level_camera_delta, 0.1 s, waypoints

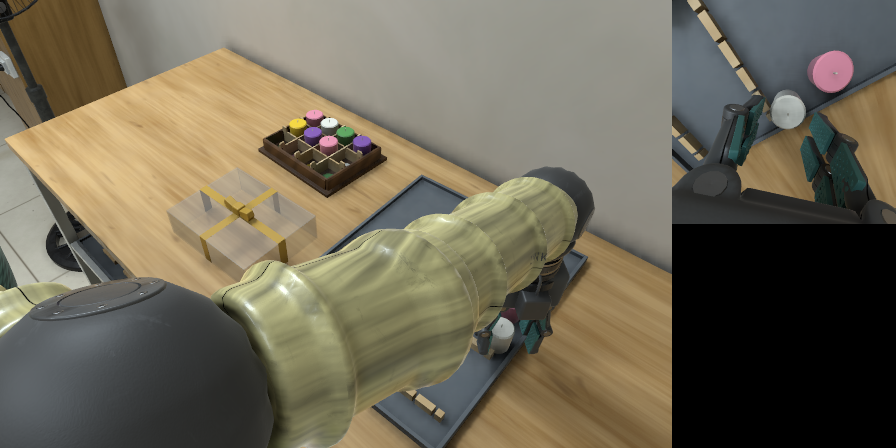R 216 616 420, 0 100 0, 100 1 0, 54. Base. Camera 675, -2 69 72, 100 3 0

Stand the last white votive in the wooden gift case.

R500499500500500500455 B501500500
